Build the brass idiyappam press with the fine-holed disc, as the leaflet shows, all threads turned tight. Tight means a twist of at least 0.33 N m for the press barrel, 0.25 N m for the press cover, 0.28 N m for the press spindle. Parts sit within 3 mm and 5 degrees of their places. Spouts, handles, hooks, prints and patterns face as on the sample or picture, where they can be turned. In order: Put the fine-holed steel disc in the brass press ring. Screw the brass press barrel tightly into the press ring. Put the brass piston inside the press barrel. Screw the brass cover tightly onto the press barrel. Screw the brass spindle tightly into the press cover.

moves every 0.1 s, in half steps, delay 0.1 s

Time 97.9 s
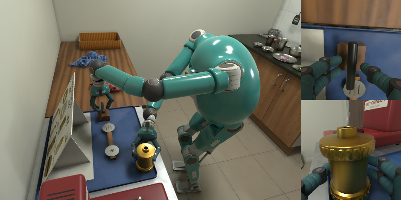C537 R508669373493515401400499507056t500460645i512533646m488533646e537650501 L448662447500600501596500527031t500525646i512477646m488476647e512606405

hold
L499500502
hold
hold
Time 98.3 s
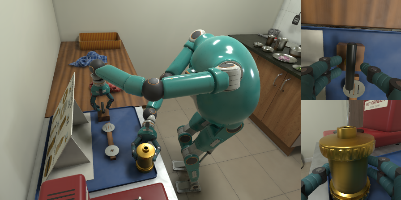C537 R508669373493515401400499507056t500460645i512533646m488533646e537650501 L449662448500600500597500526031t500525646i512477646m488476647e512606405

Lt500496500i500504500m500504500
Lt500495500m500505500
Lt500495500i500505500m500505500
Lt500495500i500505500m500505500
Lt500495500i500505500m500505500
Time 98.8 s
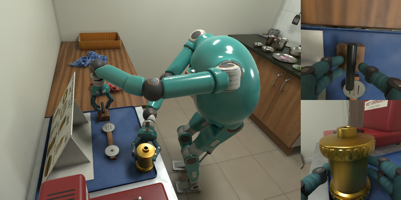C537 R508669373493515401400499507056t500460645i512533646m488533646e537650501 L449662448500600500597500526022t500520646i512481646m488481647e512606405

Lt500495500i500505500m500505500
Lt500495500i500505500m500505500
Lt500495500i500505500m500505500
Lt500499500i500501500m500501500
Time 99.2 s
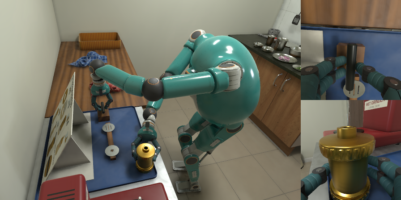C537 R508669373493515401400498507056t500460645i512533646m488533646e537650501 L449662448500600500597500526012t500515646i512486647m488486647e512606405

Lt500490496i500507497m500507497
Lt500481490i500514493m500514493
Lt500475486i500519491m500519491
L500496500
L499482502m500519492
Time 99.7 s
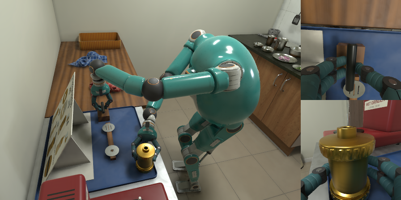C537 R508669373493515401400499507056t500460645i512533646m488533646e537650501 L449662448500600500597500526009t500513645i512487646m488487646e512606405

L502464501500496500500
L509442490500480500500t500477488i500519492
L517428478498458499500
L526442462499430498500
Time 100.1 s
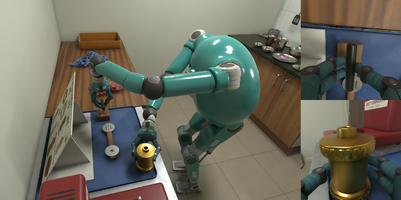C537 R508669373493515401400499507056t500460645i512533646m488533646e537650501 L449656447500600500595500532009t500513645i512487646m488487646e512602404

L538468451499408498500
L542484446497396497500
L544484446497394497500
L543484448498394499500
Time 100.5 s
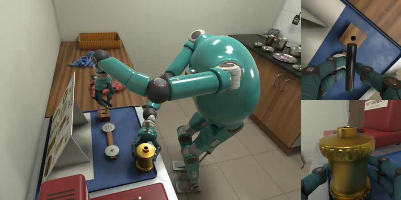C537 R508669373493515401400499507056t500460645i512533646m488533646e537650501 L458646436500600500550500587008t500513645i512487646m488487646e518598388

L542482446498394499500
L542482446497392497500
L542484446497392497500
Ri500480496m500481496 L543484448499394498500
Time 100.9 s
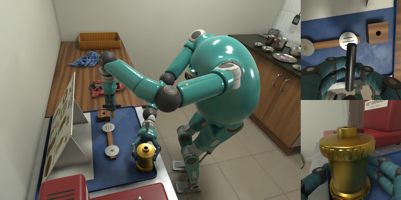C537 R508669373493515401400498507056t500460645i512533646m488533646e537650501 L467643424500600500474500596008t500513645i512487646m488487646e526597376

L544484446499394498500
L542482446499394498500
L541484448497394497500
L541482448496394499500
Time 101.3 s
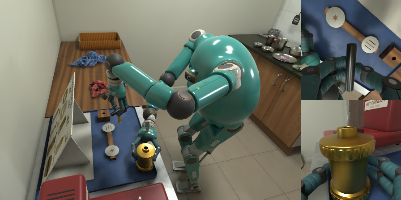C537 R508669373493515401400498507056t500460645i512534646m488533646e537650501 L476640413500600501413500550008t500513645i512487646m488487646e536594365

L541482448496394499500
L544484446499394498500
L542484446499394498500
L541482448498394499500
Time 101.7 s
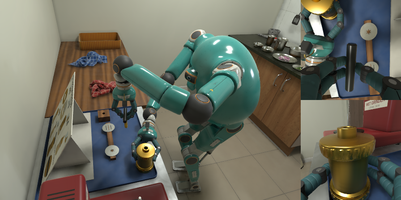C537 R508669373493515401400498507056t500460645i512534646m488533646e537650501 L485637401500600500404500474008t500513645i512487646m488487646e548590357

L541482448498394499500
L543484448498394499500
L544484446499394498500
L541482448499394498500
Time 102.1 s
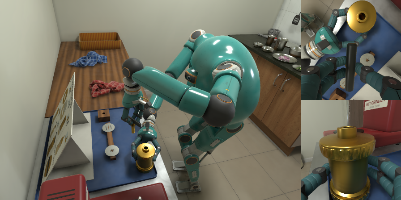C537 R508669373493515401400499507056t500460645i512534646m488533646e537650501 L494633389499600500451500413008t500513645i512487646m488487646e562584352

L541482448499394498500
L540484450498398499500
L537486453498406499500
L528488464499428498500
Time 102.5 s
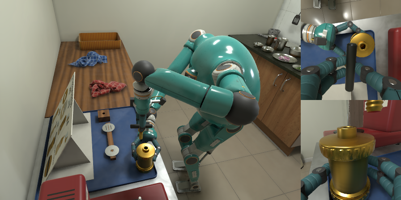C537 R508669373493515401400498507056t500460645i512534646m488533646e537650501 L503630378500600500525500403008t500513645i512487646m488487646e574579349

L517492478499454498500
L507496490498478499500
hold
L500500500500500500500
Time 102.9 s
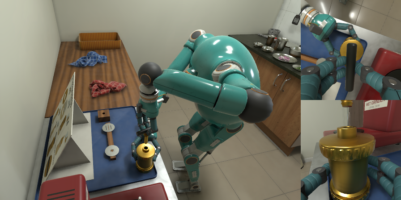C537 R508669373493515401400498507056t500460645i512534646m488533646e537650501 L506629374500600500553500415008t500513645i512487646m488487646e577577349

L500500500
hold
L499506498
L499516496
L499520496
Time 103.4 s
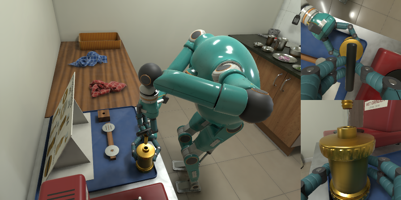C537 R508669373493515401400498507056t500460645i512534646m488533646e537650501 L506631373500600500552500415008t500513645i512487646m488487646e577577349

L501518498
L500512500
hold
hold
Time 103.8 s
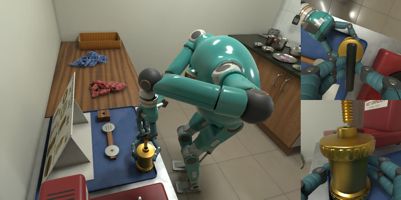C537 R508669373493515401400498507056t500460645i512534646m488533646e537650501 L506633373500600500552500415008t500513645i512487646m488487646e578578349

hold
L500500500
hold
hold
L500500500
hold
hold
L500500500
L500502500
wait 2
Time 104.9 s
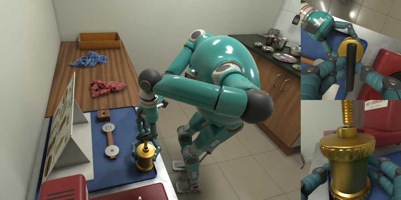C537 R508669373493515401400498507056t500460645i512534646m488533646e537650501 L506634373500600500552500415008t500513645i512487646m488487646e578578349

hold
L500500500
hold
hold
L500500500
hold
hold
L500500500
L500502500
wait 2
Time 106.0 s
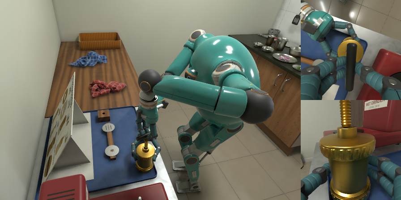C537 R508669373493515401400498507056t500460645i512534646m488534646e537650501 L506635373500600500552500415008t500513645i512487646m488487646e578578349

hold
L499500502502536501500
L499500502502572501500
L500500500501586502500
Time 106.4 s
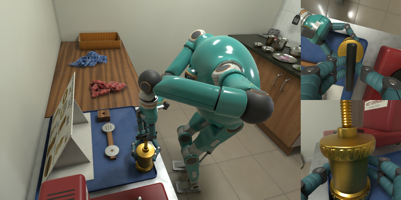C537 R508669373493515401400498507056t500460645i512534646m488534646e537650501 L506635373500600500529500404008t500513645i512487646m488487646e578578349

L500500500501586502500
L500500500500588500500t500478489i500519491m500520491
L499502502500588500500
L499502502502588501500
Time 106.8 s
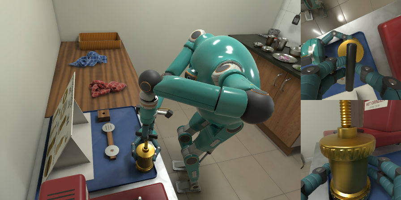C537 R508669373493515401400498507056t500460645i512534646m488534646e537650501 L506635373500600500465500406008t500513645i512487646m488487646e578578349

L500502500502582501500
L500500500502552501500
hold
hold
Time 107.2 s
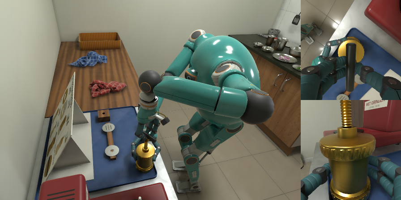C537 R508669373493515401400498507056t500460645i512534646m488534646e537650501 L506635373500600500432500427008t500513645i512487646m488488646e578578349

hold
Lt500513500i500490500m500490500
Lt500521504i500485503m500485503
Lt500523504i500482504m500482504
Lt500523502i500482503m500482503
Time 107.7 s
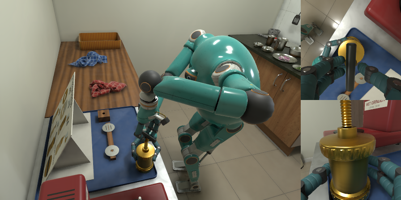C537 R508669373493515401400498507056t500460645i512534646m488534646e537650501 L506635373500600500432500427037t500529648i512475649m488476649e578578349

Lt500522500i500483501m500483501
Lt500520498i500486500m500486500
Lt500516498i500486499m500486499
Lt500509498i500487498m500487498
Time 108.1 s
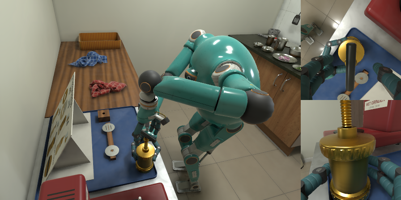C537 R508669373493515401400498507056t500460645i512534646m488534646e537650501 L506635373500600500432500427074t500551647i512459650m488460650e578578349

Li500488498m500488498
Li500490497m500490497
Li500494498
Li500497499m500496499
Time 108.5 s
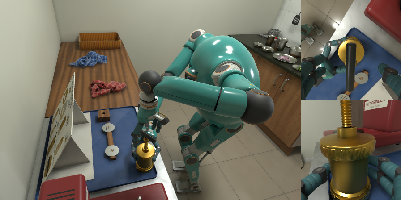C537 R508669373493515401400498507056t500460645i512534646m488534646e537650501 L506635373500600500432500426094t500557646i512445647m488446647e578578349

L501502504t500499500m500499500
L501504523498500499500
L502506542i500501500e482500503
L505504552
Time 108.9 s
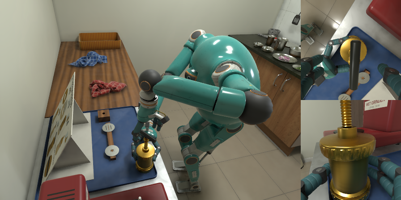C537 R508669373493515401400498507056t500460645i512534646m488534646e537650501 L506636378500600499432500427094t500556646i512444647m488445647e576578349

L510502551
L512504543501500498500
L514502536
L528502532
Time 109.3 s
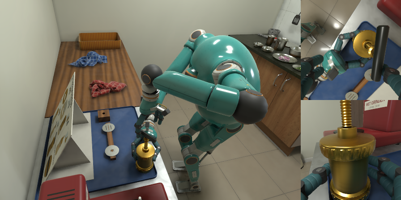C537 R508669373493515401400499507056t500460645i512534646m488534646e537650501 L508636386500600499432500427095t500557645i512445647m488445647e574579349

L542502525
L556502507
L563502484500500500500t500497500
L549504456t500496500
